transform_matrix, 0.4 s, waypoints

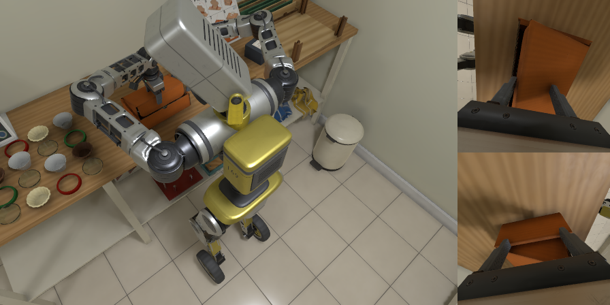R 510 -126 85, 1 36 -93, -100 1 -1, 100. L 485 23 120, 15 0 -99, 99 -3 15, 67. Base. Camera -356 372 1007, 40 -37 -84, -66 -75 2
right matrix: -0.008 -1.000 0.010 0.510 -0.934 0.011 0.356 -0.126 -0.356 -0.007 -0.934 0.085; gripper: 0.100
left matrix: 0.026 0.988 0.150 0.485 1.000 -0.026 -0.001 0.023 0.003 0.150 -0.989 0.120; gripper: 0.067
base: 0.000 0.000 0.000

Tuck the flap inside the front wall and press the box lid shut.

right matrix: -0.003 -1.000 0.009 0.510 -0.941 0.006 0.338 -0.127 -0.338 -0.008 -0.941 0.077
left matrix: 0.026 0.966 0.257 0.480 1.000 -0.026 -0.003 0.023 0.004 0.257 -0.966 0.104; gripper: 0.083
